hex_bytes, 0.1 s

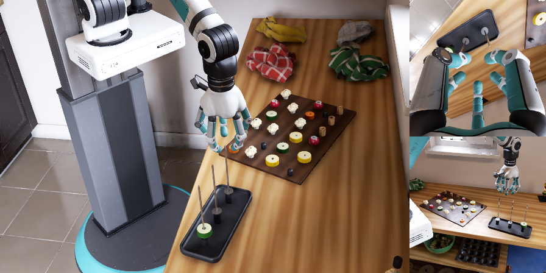R -12 725 971, 0 100 -1, 96 0 -26, 47, tips 0 -32 146, 30 -10 147, 18 26 147, -18 26 146, -30 -10 147. Base. Camera 1797, -5 59 81, 100 8 0

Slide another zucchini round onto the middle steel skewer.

9138548627FF802862B33800800800800800800800800800800800800800800800800800800
